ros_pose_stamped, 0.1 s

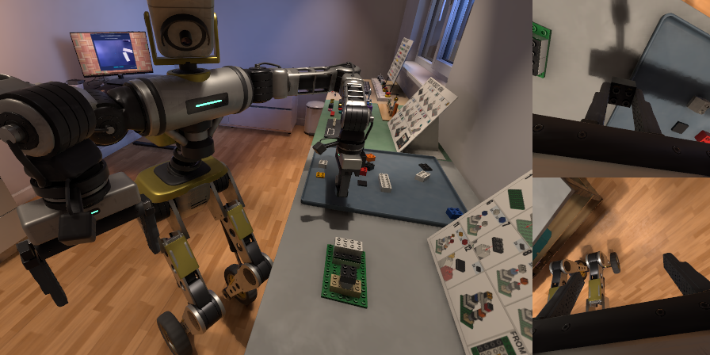R 331 -327 225, 0 0 -100, 0 -100 0, 110. L 361 257 99, 0 1 -100, -64 77 1, 31. Base. Camera 658 -357 520, -60 61 -51, 71 70 1
right_pose: {position: {x: 0.3314, y: -0.3269, z: 0.2251}, orientation: {x: 1.000, y: 0.000, z: 0.000, w: 0.000}}
right_gripper: {position: 0.1100}
left_pose: {position: {x: 0.3608, y: 0.2568, z: 0.0992}, orientation: {x: 0.341, y: -0.940, z: -0.003, w: 0.000}}
left_gripper: {position: 0.0305}
base: {forward: 0.0000, left: 0.0000, turn_left: 0.000}

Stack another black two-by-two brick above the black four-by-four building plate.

right_pose: {position: {x: 0.3313, y: -0.3270, z: 0.2251}, orientation: {x: 1.000, y: 0.000, z: 0.000, w: 0.000}}
left_pose: {position: {x: 0.3945, y: 0.2138, z: 0.1037}, orientation: {x: 0.312, y: -0.950, z: -0.001, w: 0.000}}
left_gripper: {position: 0.0195}
base: {forward: -0.0001, left: 0.0000, turn_left: 0.000}
